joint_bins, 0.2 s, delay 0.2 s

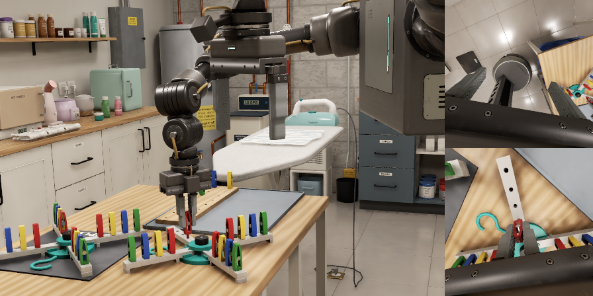R joints 83 25 -109 91 -68 -7 36, 521 -204 63, 0 0 -100, -87 -49 0, 15. L joints 137 48 -120 136 -73 25 -150, 383 312 355, 0 0 -100, 60 -80 0, 110. Torso joints 838. Base. Camera 400 1124 469, 2 -98 -17, -100 -2 -3

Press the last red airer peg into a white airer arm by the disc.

125 127 127 123 130 128 124 0 127 127 128 126 128 128 127 255 128 128 128 128
